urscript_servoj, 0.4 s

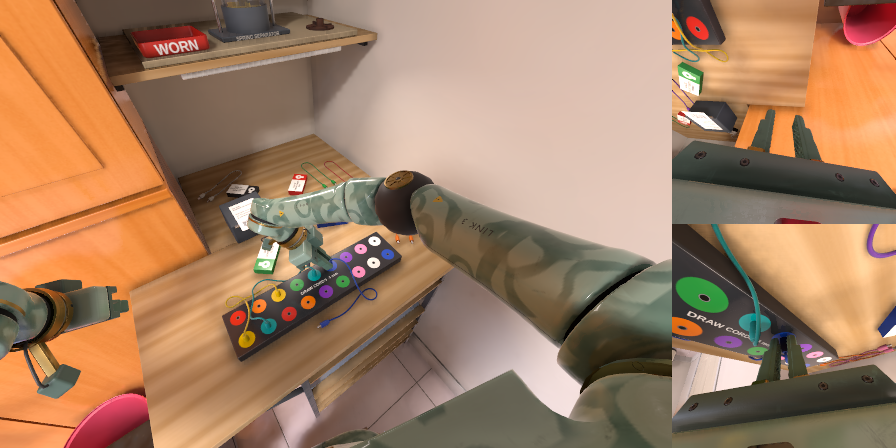R joints 81 1 -111 52 -140 119 -60, 499 -136 43, -16 -53 -83, 97 -25 -3, 11. L joints 46 62 -51 132 75 -100 91, 449 272 171, 50 0 -87, 0 100 0, 26. Torso joints 354. Base. Head -20 47. Camera 136 -28 590, 64 -24 -73, -34 -94 0
servoj([1.4142, 0.0124, -1.9365, 0.9134, -2.4485, 2.0785, -1.0544]) # right
rq_move(230) # right
servoj([0.8074, 1.0870, -0.8890, 2.2991, 1.3021, -1.7493, 1.5796]) # left
rq_move(195) # left
set_torso([0.354])
set_base([0.000, 0.000, 0.0000])
set_head([-0.3509, 0.8161])

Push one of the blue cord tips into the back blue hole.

servoj([1.4176, 0.0098, -1.9366, 0.9114, -2.4465, 2.0826, -1.0587]) # right
rq_move(201) # right
servoj([0.8067, 1.0854, -0.8898, 2.2972, 1.3006, -1.7490, 1.5789]) # left
set_base([0.000, 0.000, 0.0001])
